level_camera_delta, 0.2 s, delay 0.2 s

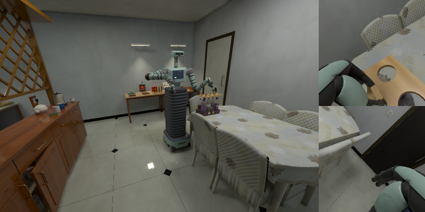R 153 292 1409, 0 100 1, 32 0 -95, 81, tips 13 -10 103, 18 89 104, 3 90 105. L 773 378 1647, 0 94 -35, -94 -12 -31, 14, tips 13 -19 105, 13 -54 105, 6 -38 53. Base. Camera 675, -1 31 95, 100 4 0

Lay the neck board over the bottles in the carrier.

R500500500t500500500 L479511490500500501486t502482495i502514496m500500500 B500500500
